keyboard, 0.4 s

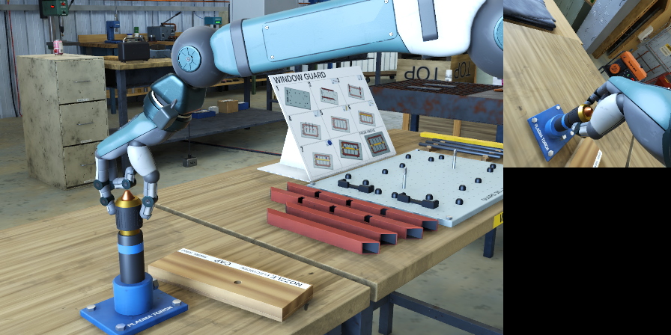R -173 258 764, 0 100 0, -93 0 36, 25, tips 16 18 124, 15 71 126, 6 44 70. Camera 420, 0 25 97, 100 0 0

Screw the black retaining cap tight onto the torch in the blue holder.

> x14 thumb -17 11 0 index 16 -10 -1
